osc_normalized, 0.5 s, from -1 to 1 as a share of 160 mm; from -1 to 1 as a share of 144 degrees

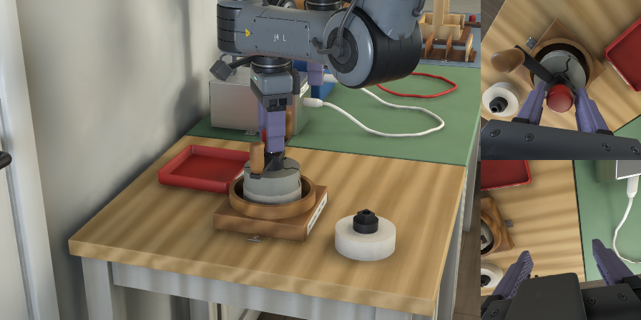R 296 -290 188, 0 0 -100, 0 -100 0, 94. L 320 -42 143, 1 0 -100, 52 -85 1, 46. Base. Camera -62 1144 647, 32 -86 -40, -94 -34 -3

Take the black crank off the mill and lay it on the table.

[0.000, 0.000, 0.000, 0.000, 0.000, 0.000, -1.00, 0.003, -0.003, 0.000, 0.002, 0.001, -0.424, 0.02, 0.000, 0.000, 0.000]
